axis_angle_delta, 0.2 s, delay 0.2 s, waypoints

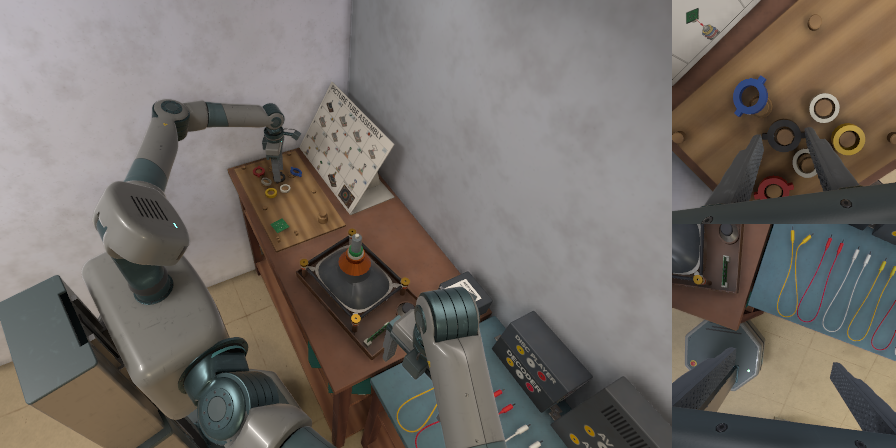R 348 -399 379, 0 0 -100, 0 -100 0, 128. L 645 550 47, 0 0 -100, -67 -74 0, 57. Base. Camera 54 -508 1144, 42 50 -76, 78 -63 2

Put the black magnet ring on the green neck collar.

right position: 0.0 -0.1 0.0; rotation: 0.12 -0.99 0.04 0.1
left position: 0.0 0.0 0.0; rotation: 0.00 0.01 1.00 18.1
base: 0.0 0.0 -0.1
